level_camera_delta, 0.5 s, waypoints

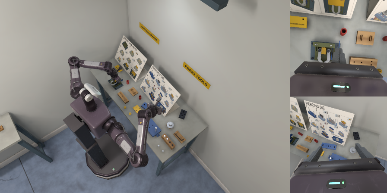R 116 1382 752, 30 73 61, 89 0 -45, 110. L -240 1634 1186, 26 94 20, 61 0 -80, 1. Base. Camera 2591, 1 85 52, 100 -1 0

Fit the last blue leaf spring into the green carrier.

R500500500500500500500 L416513554500500500499 B500500500
